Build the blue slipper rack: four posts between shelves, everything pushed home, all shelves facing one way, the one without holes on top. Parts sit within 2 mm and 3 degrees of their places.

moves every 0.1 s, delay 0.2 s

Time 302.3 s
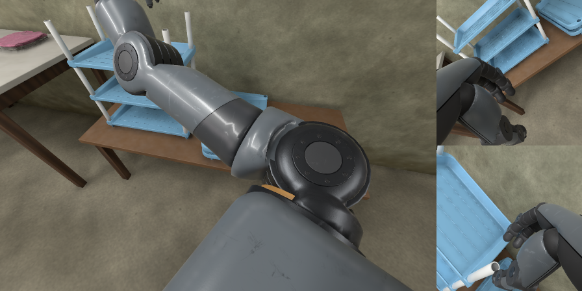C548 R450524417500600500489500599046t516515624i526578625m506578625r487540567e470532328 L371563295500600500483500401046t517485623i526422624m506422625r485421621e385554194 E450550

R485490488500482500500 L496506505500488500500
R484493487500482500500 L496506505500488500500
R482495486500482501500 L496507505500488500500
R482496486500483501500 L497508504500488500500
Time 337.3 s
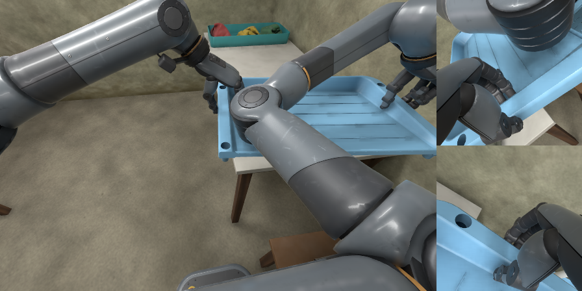C548 R620568352501600500600499499030t517519623i525566625m506566625r486543556e518551319 L504568346502600500400502500030t517474623i526428624m506427624r485428621e408539298 E490550

B534500502
B531500502
B527500502
B523500501
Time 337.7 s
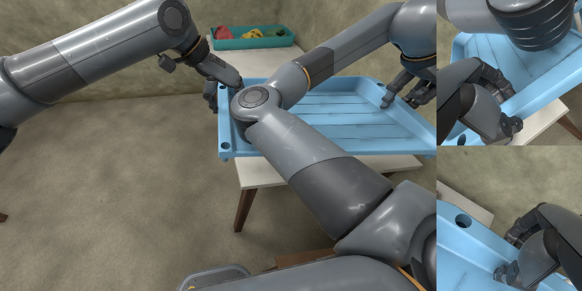C548 R620568352501600500600499499030t517519623i525566625m506566625r486543556e518551319 L504568346502600500400502500030t517474623i526428624m506427624r485428621e408539298 E490550

B518500501
B514500501
Rt507553474 B510500501
B506500500
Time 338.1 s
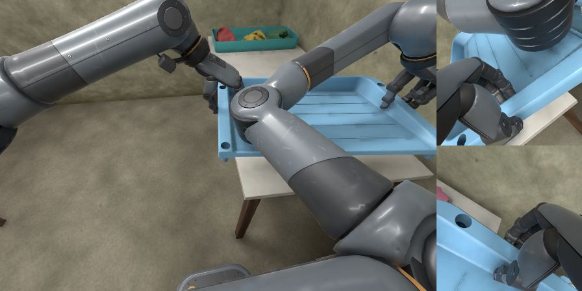C549 R620568352501600500600499499030t517519623i525566625m506566625r486543556e518551319 L504568346502600500400502500030t517474623i526428624m506427624r485428621e408539298 E490550

B502500499
B500500495
B498500488
B497500479
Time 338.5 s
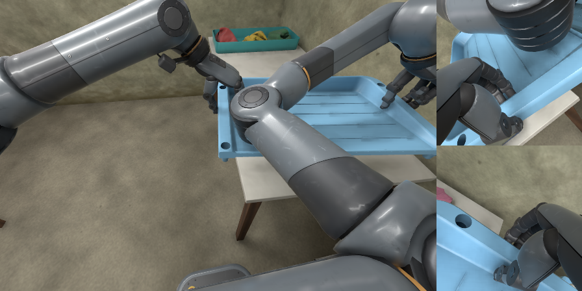C548 R620568352501600500600499499030t516519623i525566625m506566625r486543556e518551319 L504568346502600500400502500030t517474623i526428624m506427624r485428621e408539299 E490550

R501500499 B496500471
B495500464
R502499499500501500500 B494501458
R501499498 L501499499 B493501452
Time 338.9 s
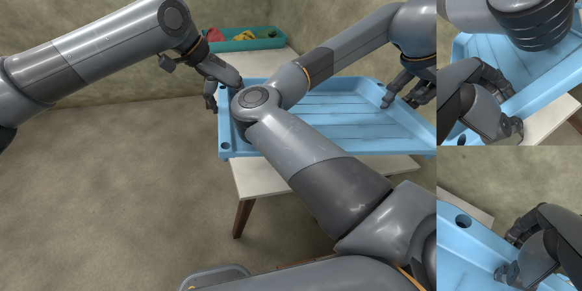C548 R620568352501600500600499499030t516519623i525566625m506566625r486543556e518551319 L504568346502600500400502500030t517474623i526427624m506427624r485428621e408539298 E490550

L501499499 B493501447
B492501442
B491501437
R501499499 B490501432
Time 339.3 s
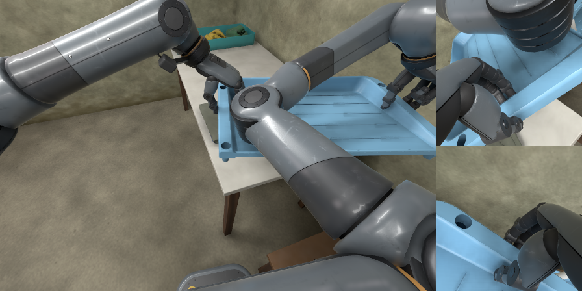C548 R620568352501600500600499498030t516519623i525565625m506566625r486543556e518551320 L504568346502600500400502500030t517474623i526428624m506427624r485428621e408539299 E490550

R501499498 L501499499 B490501428
B489501424
B489501421
B488501418
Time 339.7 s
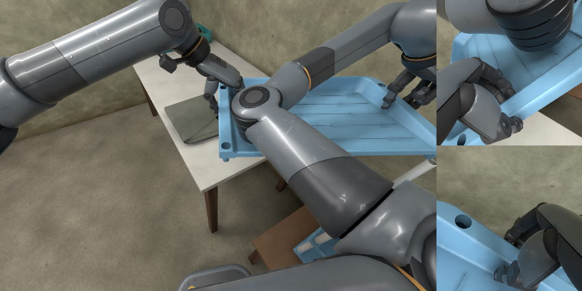C548 R620568352501600500600499498030t516519623i525565625m506566625r486543556e518551320 L504568346502600500400502500030t517474623i526427624m506427624r485428621e408539299 E490550

B488501417
B488501416
Lt508452474m500517494r500509498 B488501416
L500499499 B488501416
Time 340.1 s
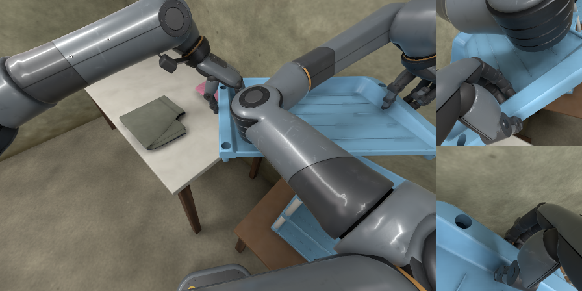C548 R620568352501600500600499498030t516519623i525565625m506566625r486543556e518551320 L504568346502600500400502500030t517474623i526427624m506427624r485428621e408539299 E490550

B489501418
B489501420
B489501422
B489501424
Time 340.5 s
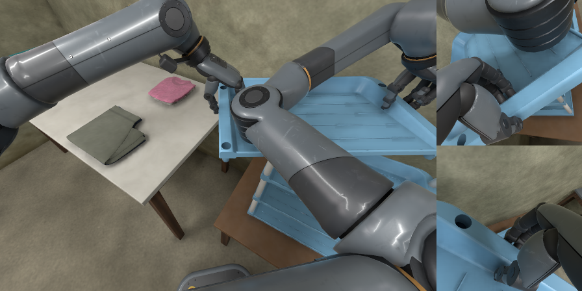C548 R620568352501600500600499498030t516519623i525565625m506566625r486543556e518551320 L504568346501600500400501500030t517474623i526428624m506427624r485428621e408539299 E490550

B490501428
B490501432
Rt509553475m500472485 B491501437
L499499500 B492501443
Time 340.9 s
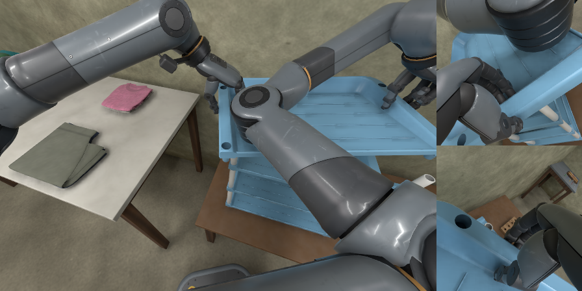C548 R620568352501600500600499498030t516519623i525565625m506566625r486543556e518551320 L504568346501600500400501500030t517474623i526428624m506427624r485428621e408539299 E490550

B493501449
R498499500 L499499500 B494501454
B494501460
B495501467
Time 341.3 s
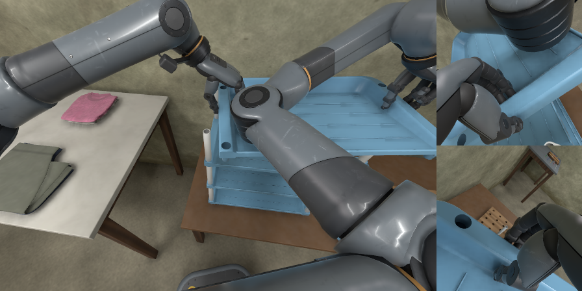C548 R620568352501600500600499498030t517519623i525565625m506566625r486543556e518551320 L504568346501600500400501500030t517474623i526428624m506427624r485428621e408539299 E490550

L499499499 B496501475
R498499500 B498501482
B499501489
R498499501 L498500501
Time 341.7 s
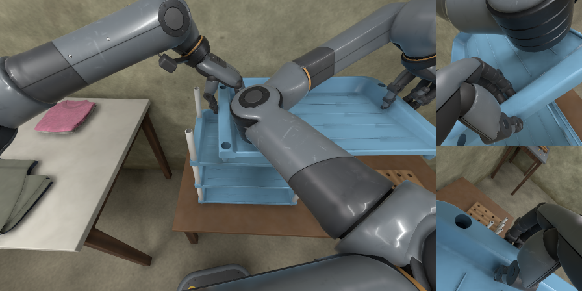C548 R620568352501600500600499498030t517519623i525565625m506566625r486543556e517551320 L504568346501600501400501500030t517474623i526428624m506427624r485428621e407539298 E490550

R498499501
R499499500500500500500
hold
hold
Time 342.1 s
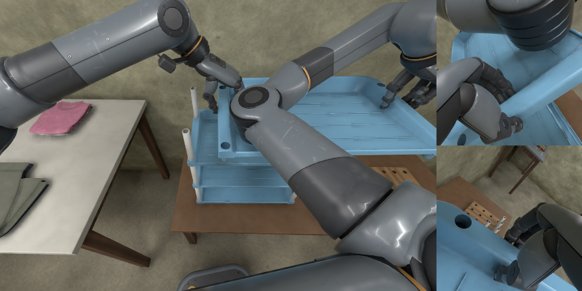C548 R620568352501600500600499499030t517519624i525565625m506566625r486543556e518551320 L503568346502600500400502500030t517474623i526428624m506427624r485428621e408539299 E490550

R493499508e500508499 L493499508 B500500500
R484498517e500514498 L484499518
R476499526e501520497 L476498528
R471498531500501500500e504524497 L471498534
R469499533e507524498 L468497540502499500500t504451472m500515495
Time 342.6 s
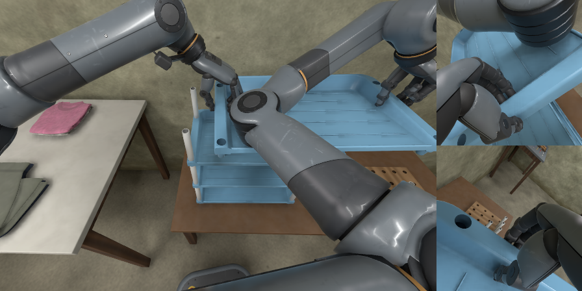C548 R616568357501600501600499498030t516519623i525565625m506566625r486543556e518556319 L499568350502600500400502501030t518474623i526428624m506428624r485428621e407540299 E490550

R468500533t509553473i498472488m500472485e510522499 L467496543
R470498533e513517501 L471498537500500501500
R472498532e514510503 L472497534t505452472i498524491
R476498526e512506503 L476497528
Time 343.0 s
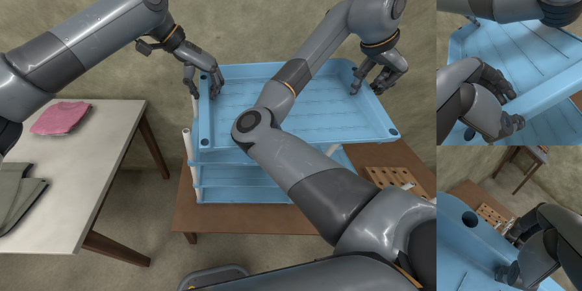C548 R603567371502600501600498498030t515520623i525565624m506567625r486543556e522566318 L486567367503600501400503500027t519473623i526431623m506428624r485429621e411540300 E490550

R481497520500501501500e509501503 L481498521
R489497510e505499502 L490499511t507452472
hold
R500499499 L500500499
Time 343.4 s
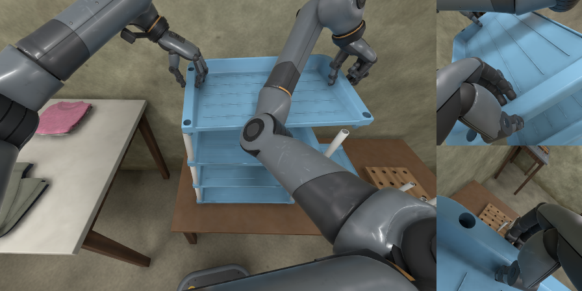C548 R593567382501600500600499497030t515520623i525565624m506567625r486543556e526567319 L477567378504600500400504500026t519473623i526431623m506429624r485429621e416538303 E490550

R500499499
Lt508452471
R499500500499500500500 L500501501500501502500
R499502500498500500500e505503501 L500502501499501502500
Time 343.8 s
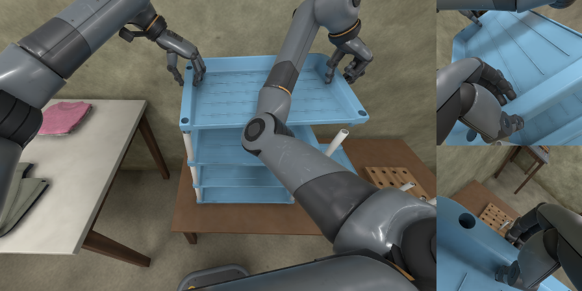C548 R593567382501600501600499497030t515520623i525565624m506567625r486543556e526567320 L477567378504600500400504501026t519473623i526431623m506429624r485429621e416539303 E490550

R500503499498500501500e508506501 L501502502498500503500
R501503499498501501500e507504501 L501502502498500503500
R500502499498501501500e504501501 L501501502498500503500t509452471
R499502500498500501500 L500501502
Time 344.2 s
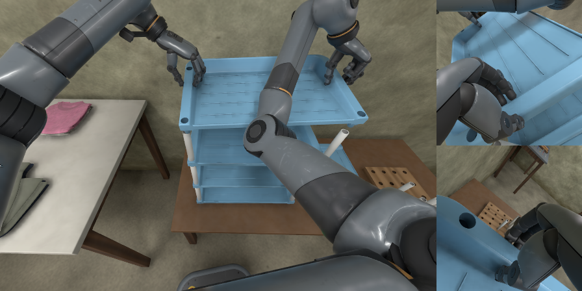C548 R593568382501600498600499496030t515520623i525565624m506567625r486543556e529569320 L477567379503600498400503502026t519473623i526431623m506429623r485430621e419538304 E490550

R499502500498500501500 L500502502498500502500
R499502499498501501500e498496501 L500502502498500502500
R500502499498501501500e498496501 L500501503498500503500
R500502499498500501500e500497501 L500501502
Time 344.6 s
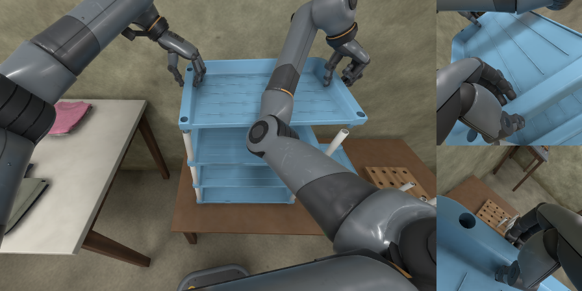C548 R593570382500600495600500496030t515520623i525565624m506567625r486543556e529569320 L477568380503600495400503503026t520473623i526431623m506429623r485430621e423538305 E490550

R500502499498500500500 L500501502499499503500
R499502499498501500500 L500502502498499502500
R499503500497501501500 L500502503498499502500
R500503500 L500502503498500503500
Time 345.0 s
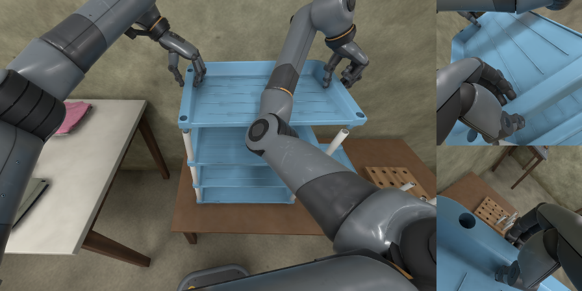C548 R593572382500600493600500495030t515520623i525565625m506567625r486543556e529569320 L477569381502600492400502504026t520473623i526431623m506429623r485430621e427537306 E490550

R500503500498500501500 L500501503
R500502499498501501500 L500501503499499503500
R499502499498501501500 L500501503498499502500t509452471r500507498
R499502499498500500500 L500501502498500502500
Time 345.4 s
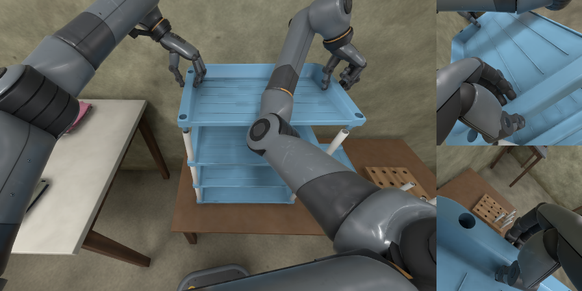C548 R593573382499599489600500494030t515520623i525565624m506567625r486543556e530568320 L476570382501599489400502505026t521473623i526431623m506429623r485430621e432536307 E490550

L500501501
hold
hold
hold
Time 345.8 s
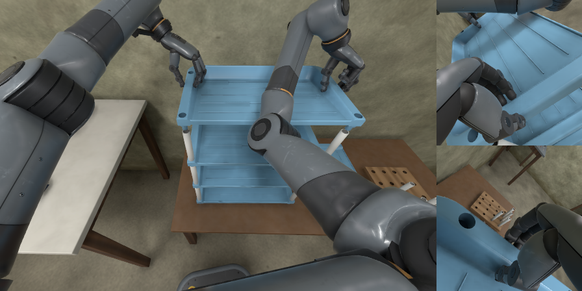C548 R593574381499599487600500493030t515520623i525565624m506567625r486543556e530569320 L476571382501599487400502506026t522473623i526431623m506429623r485430620e437535308 E490550

R500501500 L500502501
R500503500 L500505502
R500505500 L500507502
R500505500 L500507501
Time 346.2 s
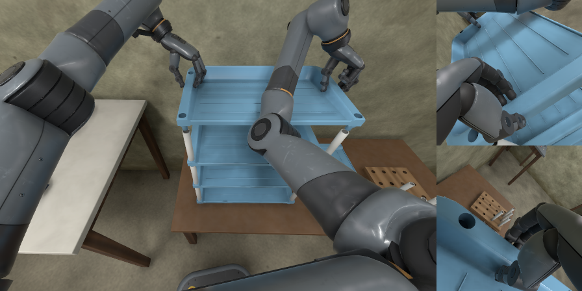C548 R593575382499599487600500493030t515520623i525565624m506567625r486543556e530569320 L476572383501599487400502506026t522473623i526431623m506429623r485430620e438535308 E490550

R499504500 L499506500
R499504499500501500500 L499505500
R499504499 L500506501
R500504500 L500507501
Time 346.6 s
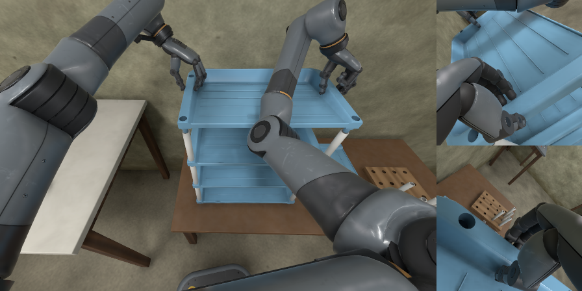C548 R593577382499599487600500493030t515520623i525565625m506567625r486543556e530570320 L476574383501599487400502506026t522473623i526431623m506429623r485430620e437536308 E490550

L499508501
hold
R499499500
hold
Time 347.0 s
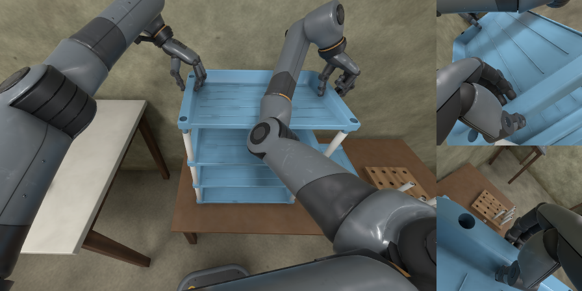C548 R593579382499599487600500493030t514520623i525565625m506567625r486543556e530571320 L476574383501599488400502506026t522472623i526431623m506429623r485430620e437537308 E490550

L499507501
R499499500 L500503501
L500498501
R500499499 L500496502
R500498499500500501500 L501496502501499502500t509452471i498525491r500506499
L501497501
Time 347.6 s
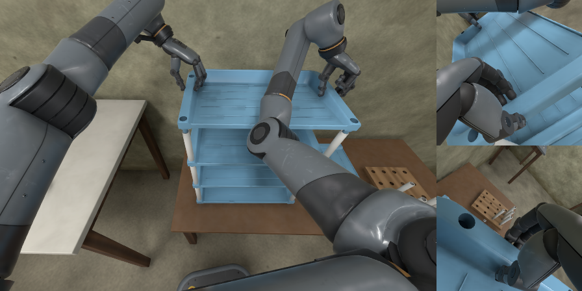C548 R593579382499599487600500493030t514520623i525565625m506567625r486543556e530571319 L476574383501599487400501506026t522472623i526431623m506429623r485430620e438536308 E490550

L501499501500499502500
R499499499500500499500 L500501501
L500503501
R499499500500500499500 L500503501500498501500
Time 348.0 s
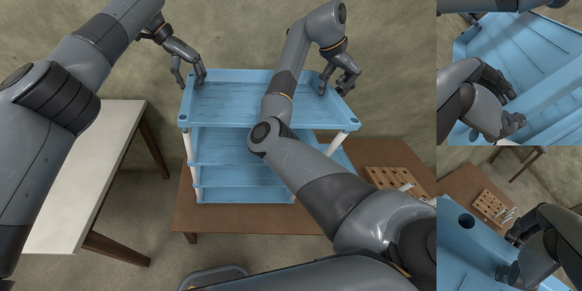C548 R593579381498599487600501493030t515520623i525565625m506567625r486543556e530571320 L477573383500599487400501507026t523472623i526431623m506429623r485431621e441535308 E490550

R499499499500500498500 L499503500500498500500
R499499499 L500504500
L500504501r500507498
L500502501500499501500
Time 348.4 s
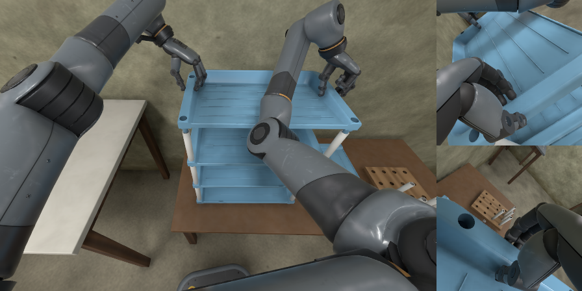C548 R593579381500599487600499492030t515520623i525565625m506567625r486543556e530571319 L476575383501599487400502507025t523472623i526431624m506429624r485431621e439537308 E490550

hold
hold
hold
R499503499501500500500 L500504500501498502500
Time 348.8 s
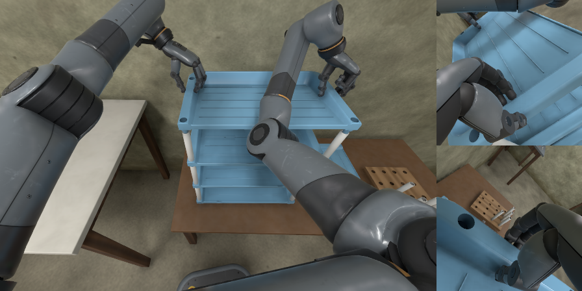C548 R593579381500599487600499492030t515520623i525565625m506567625r486543556e530571319 L476576383502599487400503508025t524472623i526431624m506429623r485431620e439537308 E490550

R500508499502500500500 L500509499502498502500
R499511499e502511496 L500512499
R499510499e504512496 L500511499
R500511499e504511496 L500513500
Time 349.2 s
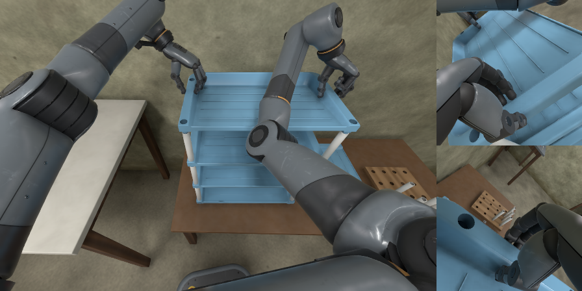C548 R593581381500599489600499493030t515520623i525565625m506567625r486543556e530574318 L476578383502599489400503507025t524472623i526431623m506429623r485432620e434540308 E490550

R500515500e503511496 L500517501
L500518502t501453473i498526491
R500515501 L500518502
hold
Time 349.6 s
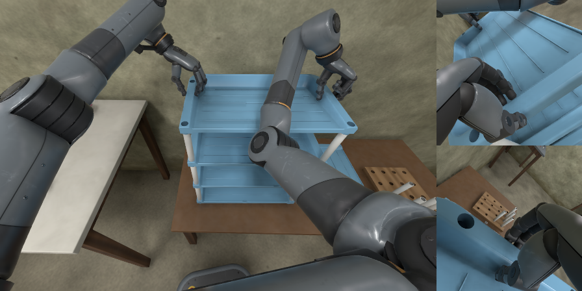C548 R593582382501600490600498493030t515520623i525566625m506567625r486543556e532576319 L477579384503599490400504507025t524472623i526431623m506429623r485432620e434540309 E490550

hold
R499508501t506543483i498478492m500478490 L500510503t501463483i498520494m500510497r500505499e501498500
R499502501t502515497i499492498m500492497 L500503503499501503500t500486496i499507498m500504499r500502500
R500501502t500499500i500501500m500499500 L500502502t500501500i500499500m500499500r500499500
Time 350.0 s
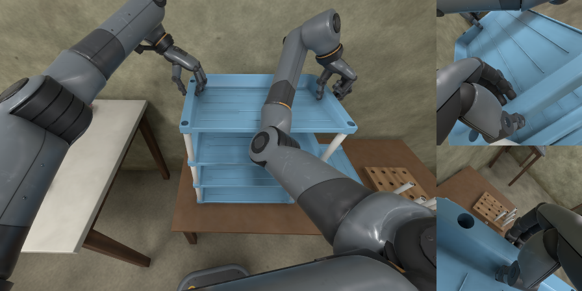C548 R593582382501600490600499492030t515520623i525566625m506567625r486543556e532576319 L477578384503599490400504506025t521472623i526431623m506429623r485431620e434540309 E490550

Rt500499500m500501500 L500502501t500501500
R499501500t500499500i500502500m500502500 Lt500501499i500498500m500498500r500498500
Rt500499500i500502500m500502500 Lt500501499i500497500m500497500r500497500
Rt501497500i500505500m500505500r500499502 Lt499505500i501493501m500494501r499494500
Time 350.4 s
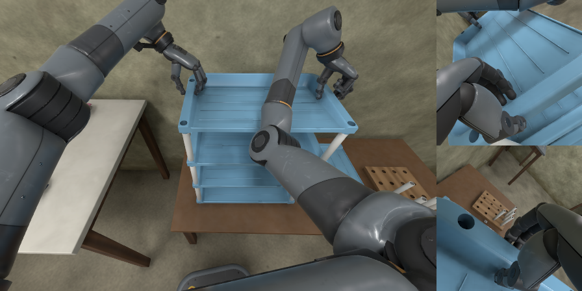C548 R593581381500599489600499493035t514517623i525568625m506569625r486543556e532575318 L476578383501599490400502507030t521475623i526430623m506428623r485430620e434539308 E490550

R500498500t502494500i501510500m500510500r500499505 L500498500t497512500i501489501m500491501r499491500
R500485500t502497500i501508500m500507499r500497506 L500485496t496509501i501490501m500494501r500494501
R501470499501500500500t501500500r500498506 L500470491t497504500i500496500m500498500r500498501
R506459498504500500500t501502500r500499505 L499460482503500500500i500502500m500502500
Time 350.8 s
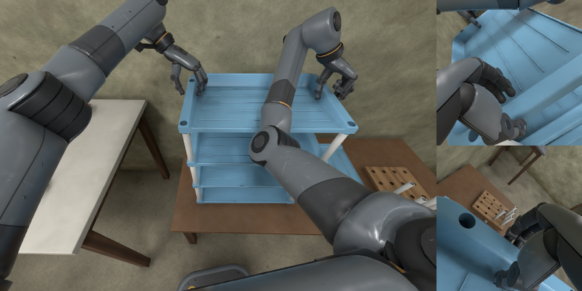C548 R592581381500599489600499493046t516513623i526575625m506577625r487542559e532574319 L476578383501599489400501507046t520483623i527420624m506420624r485422620e433538307 E490550

R513454497506500500500t501505500i500498500m500498500r500500504 L497457475506499500500t499499500i500504500m500503500r500501500
R519452493507497500500t501508500i500496500m500497500 L488463473507497500500i500504500
R523453490507493500500t500502500i500499500m500498500 L479473477506494500500e453493477
R527457485505489500500 L467490488503489500500
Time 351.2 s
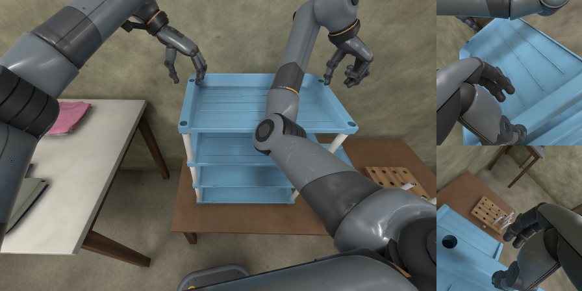C548 R596563381500600495600500493044t517516623i526577625m506577624r487540566e535566323 L475561375500600496400500505047t517485623i527420625m506421624r485422621e416535302 E490550

R530461480502485500500t500499500i500501500 L458506498501485499500
R534467476500483500500 L458517503500483499500
R537472473500484500500e514479506 L462520503499484500500
R540477471500485500500e511476505 L468523502499485500500
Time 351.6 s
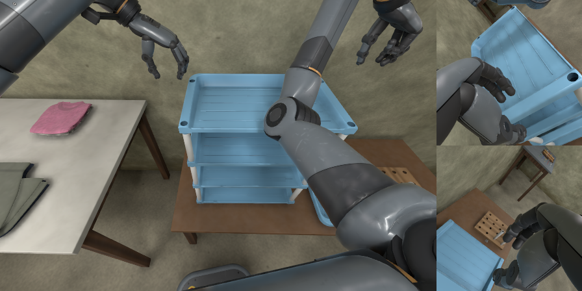C548 R609545374500600500599500512042t517518623i526576625m506576624r487540566e541558326 L460558372500600501401500487046t517485623i526422624m506422624r485422621e399536293 E490550

R542482469500485499500e515478504 L473527501500485500500
R543486468500486499500 L478530501500486500500
R543489469500487499500 L482531501500487500500
R543493469500488500500 L486533501500488500500e488508487
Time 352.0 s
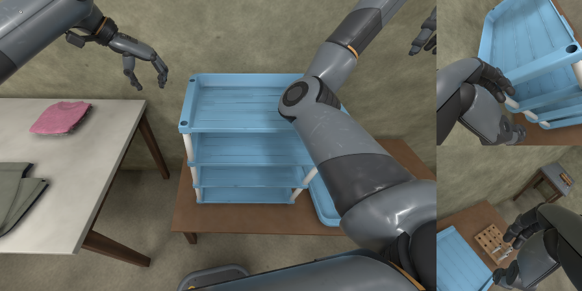C548 R626536361500600501594500534042t517518623i526576625m506576624r487540566e549548328 L447569372500600500406500465046t517485623i526422624m506422624r485422621e391540285 E490550

R543495469500489500500 L489534501500489500500e490506489
R538497472500490499500 L491530501500491500500e492509492
R530498477500492499500 L494524500500493500500e495507494
R516499487 L496514500500495500500
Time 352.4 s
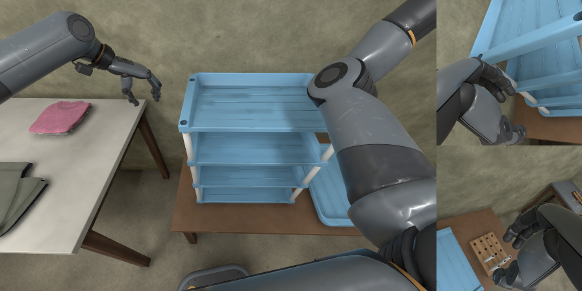C548 R644532348499600500587500550042t517518623i526576625m506576624r487540566e562541327 L441583373500600500414500449046t517485623i526422624m506422624r485422621e386544280 E490550

R505499496500499500500 L498505500
hold
hold
hold
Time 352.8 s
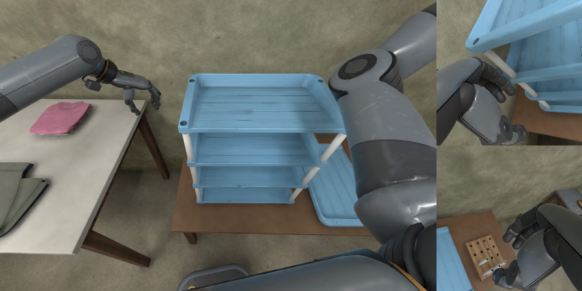C548 R651532343499600501583500555042t517518623i526576625m506576624r487540566e565539326 L440588373500600500417500444046t517485623i526422624m506422624r485422621e385545279 E490550

R500500500
hold
L500499500
hold
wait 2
